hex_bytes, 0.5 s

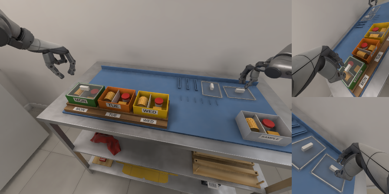R 531 401 551, 0 100 0, 12 0 99, 27, tips 15 29 134, 26 72 136, 7 73 135, -11 44 72. L -326 272 447, 0 100 0, -57 0 -82, 21, tips 15 -32 135, 25 -69 136, 7 -69 136, -11 -44 71. Base. Head 0 42. Camera 487, 0 67 74, 100 0 0

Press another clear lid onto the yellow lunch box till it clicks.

7B784B8CF8047EB85EB92800800800800800800800800800800800800800800800800800800CCC800800800800800800800800800800800800800800800800800
